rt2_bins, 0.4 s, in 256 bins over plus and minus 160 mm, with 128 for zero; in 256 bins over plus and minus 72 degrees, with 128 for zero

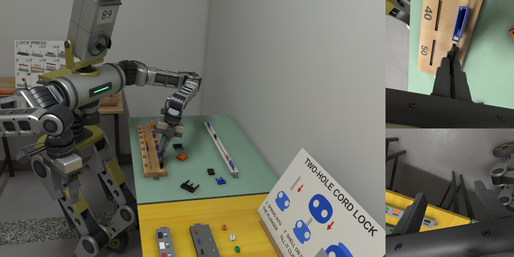R 381 -410 222, 0 -1 -100, -98 17 0, 70. L 325 113 89, -17 -21 -96, 71 65 -26, 3. Base. Camera 995 -867 790, -43 78 -45, 86 51 7

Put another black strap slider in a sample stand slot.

0 128 128 128 128 128 128 93 115 96 107 125 130 128 255 128 128 128
